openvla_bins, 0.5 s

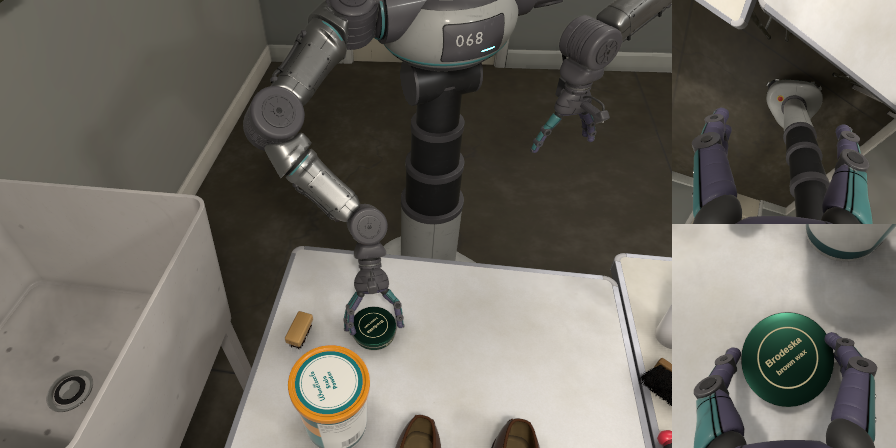R 65 169 871, 9 98 16, -99 10 -4, 74, tips 0 -43 97, 8 38 98, -8 47 96. L 377 -139 867, 8 70 71, -96 24 -13, 83, tips 0 50 96, 8 -49 97, -8 -49 97. Camera 766, -8 -70 -71

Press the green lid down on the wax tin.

128 128 127 128 128 128 255 128 126 128 128 133 127 128 128 129 128 128 128 128 128 128 255 128 128 128 128 128 128 128 128 128
